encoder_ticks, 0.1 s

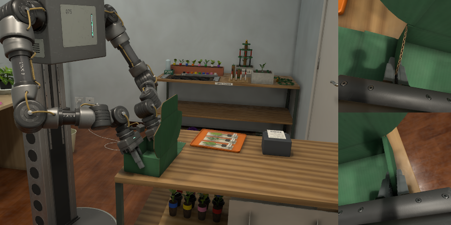R joints 22 21 -55 95 -20 -68 71, 499 -113 804, 49 7 -87, 12 -99 -1, 11. L joints 27 18 -65 89 -23 -74 95, 486 105 778, 46 6 -89, 14 -99 0, 3. Torso joints 865. Base. Camera 1111 -1116 1350, -43 86 -28, 89 45 2
2294,2290,1421,3127,1816,1270,2861,11,2355,2256,1308,3058,1785,1203,3133,3,865,0,0,2048

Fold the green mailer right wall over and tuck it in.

2309,2288,1381,3084,1858,1295,2848,9,2361,2254,1286,3044,1800,1214,3136,0,864,0,0,2048
